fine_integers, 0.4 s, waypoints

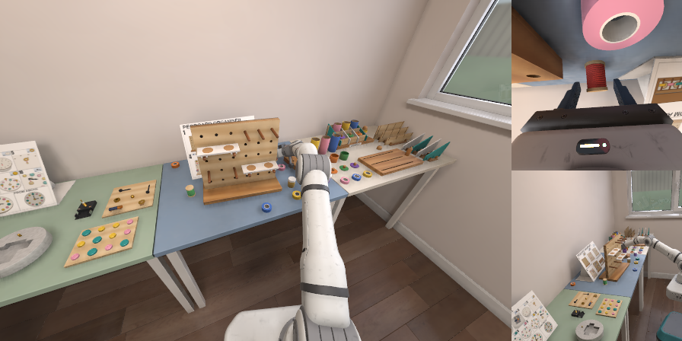R 932 -63 44, 73 35 -58, -42 91 1, 62. Base. Head -5 37. Camera 11 142 614, 80 -7 -60, -9 -100 0
93209,-6260,4391,-4699,21516,2625,6209,0,0,0,-875,6427

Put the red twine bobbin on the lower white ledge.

93168,-6256,2293,-4704,21515,2618,6209,-9,0,-1,-880,6428
